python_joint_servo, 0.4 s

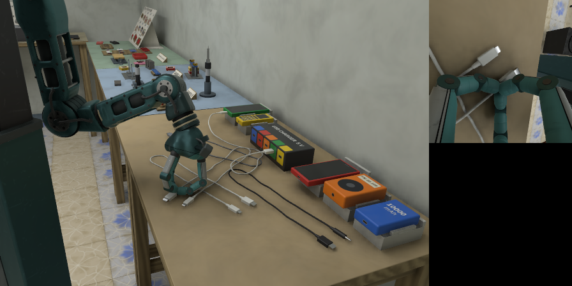R joints 70 -3 118 -17 -85 166, 95 -304 852, -44 5 -90, -34 92 22, 1, tips 0 -10 135, 6 3 132, -9 5 134. Torso joints 707. Base. Camera -503 -675 1296, 83 38 -41, 42 -91 2
arm.servo_j([1.223, -0.057, 2.054, -0.302, -1.482, 2.898])
arm.gripper.move(0.001)
arm.move_thumb(0.000, -0.010, 0.135)
arm.move_index(0.006, 0.003, 0.132)
arm.move_middle(-0.009, 0.005, 0.134)
torso.move(0.707)
base.move(0.000, 0.000, 0.000)

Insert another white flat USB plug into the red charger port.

arm.servo_j([1.220, -0.054, 2.068, -0.306, -1.498, 2.893])
arm.gripper.move(0.014)
arm.move_thumb(0.000, 0.008, 0.119)
arm.move_index(-0.017, -0.010, 0.111)
arm.move_middle(0.015, -0.009, 0.110)
